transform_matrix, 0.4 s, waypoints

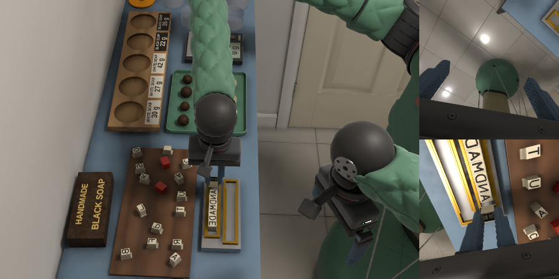R 695 -63 64, 0 0 -100, 92 -39 0, 17. L 595 242 250, 0 0 -100, 0 -100 0, 110. Camera 974 611 1038, -24 -61 -76, -93 36 1
right matrix: 0.390 0.921 0.001 0.695 0.921 -0.390 -0.002 -0.063 -0.001 0.001 -1.000 0.064; gripper: 0.017
left matrix: 1.000 0.001 -0.002 0.595 0.001 -1.000 0.000 0.242 -0.002 0.000 -1.000 0.250; gripper: 0.110

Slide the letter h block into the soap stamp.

right matrix: 0.390 0.921 0.001 0.695 0.921 -0.390 -0.002 -0.063 -0.001 0.001 -1.000 0.055; gripper: 0.000
left matrix: 1.000 0.001 -0.001 0.595 0.001 -1.000 0.001 0.242 -0.001 -0.001 -1.000 0.250
